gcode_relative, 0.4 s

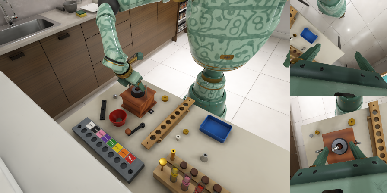R 316 -410 131, -38 24 -89, 53 84 0, 68. L 362 181 308, 0 1 -100, 0 100 1, 110. Base. Camera 917 -271 654, -71 -12 -70, -13 99 -4

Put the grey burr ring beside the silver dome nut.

T1 G91 G1 X-0.1 Y-0.4 Z-19.5
